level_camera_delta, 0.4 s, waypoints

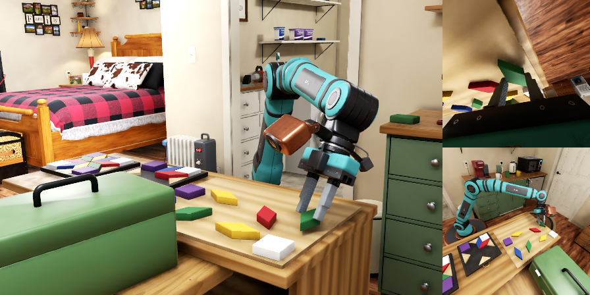R 169 319 836, -40 87 -27, 57 0 -82, 37. Camera 1250, 0 22 98, 100 2 0

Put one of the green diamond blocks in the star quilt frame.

R398465600500461500464
